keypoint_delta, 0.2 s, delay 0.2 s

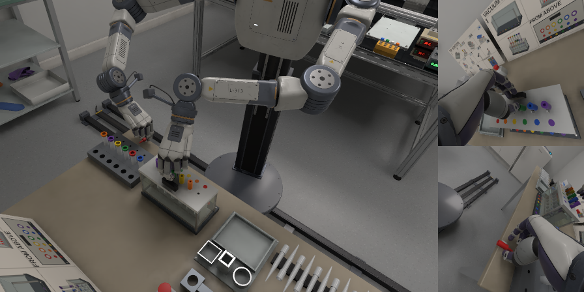R -205 765 794, 0 100 0, 83 0 -56, 13, tips 15 27 125, 15 67 126, 6 43 74, -10 41 66, -22 39 59. L -74 624 522, 2 100 -4, 26 3 97, 16, tips 15 -31 125, 23 -63 125, 6 -62 125, -10 -40 66, -21 -39 60. Camera 1593, 6 71 70, 100 -9 0

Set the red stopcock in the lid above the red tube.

R500514500499500499499500499t500499500i500500500m500500499r500500500l500500500 L500500500499500495501501504t500500500i500500500m500499500r500500499l500500500
